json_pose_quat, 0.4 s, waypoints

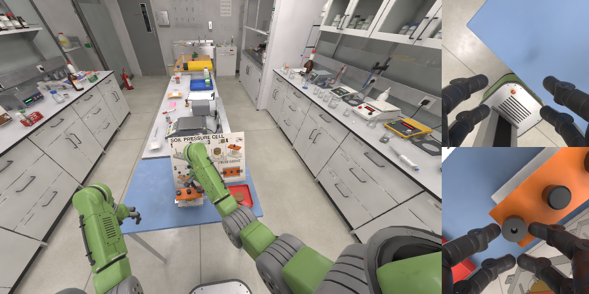R 544 41 96, 0 0 -100, 63 78 0, 28, tips 18 -23 146, 18 22 146, -18 9 142, -18 -8 142. L 399 368 74, 0 0 -100, 70 -71 0, 57, tips 18 36 146, 18 -37 146, -18 -36 146, -18 36 146. Base. Camera 116 -9 768, 73 -9 -68, -12 -99 0
{"right": {"position": [0.544, 0.041, 0.096], "rotation": [0.002, 0.332, 0.943, -0.001], "gripper": 0.028, "thumb": [0.018, -0.023, 0.146], "index": [0.018, 0.022, 0.146], "middle": [-0.018, 0.009, 0.142], "ring": [-0.018, -0.008, 0.142]}, "left": {"position": [0.399, 0.368, 0.074], "rotation": [0.001, 0.925, 0.380, -0.002], "gripper": 0.057, "thumb": [0.018, 0.036, 0.146], "index": [0.018, -0.037, 0.146], "middle": [-0.018, -0.036, 0.146], "ring": [-0.018, 0.036, 0.146]}, "base": [0.000, 0.000, 0.000]}

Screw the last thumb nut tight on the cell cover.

{"right": {"position": [0.546, 0.057, 0.094], "rotation": [0.001, -0.110, 0.994, -0.001], "gripper": 0.018, "thumb": [0.018, -0.017, 0.147], "index": [0.018, 0.018, 0.146], "middle": [-0.018, 0.015, 0.146], "ring": [-0.018, -0.015, 0.147]}, "left": {"position": [0.400, 0.369, 0.074], "rotation": [-0.003, 0.925, 0.380, 0.001], "thumb": [0.019, 0.036, 0.146], "ring": [-0.018, 0.037, 0.146]}}
